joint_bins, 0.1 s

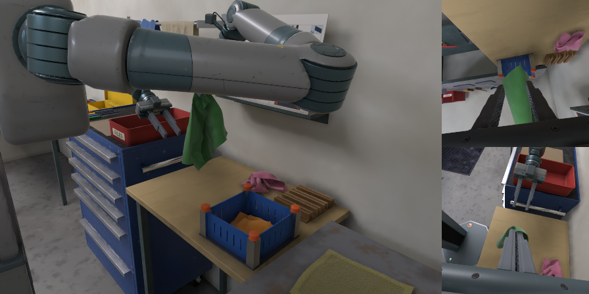R joints 81 39 -68 122 104 -72 -20, 473 -21 1239, -12 60 -79, 98 20 0, 2. L joints 69 69 -100 119 -41 29 -86, 455 167 1060, 5 -88 -46, 100 6 0, 45. Torso joints 876. Base. Camera -32 -847 1428, 54 77 -36, 82 -57 1

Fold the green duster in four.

128 126 128 125 132 124 118 10 129 127 128 127 129 131 128 90 128 128 128 128
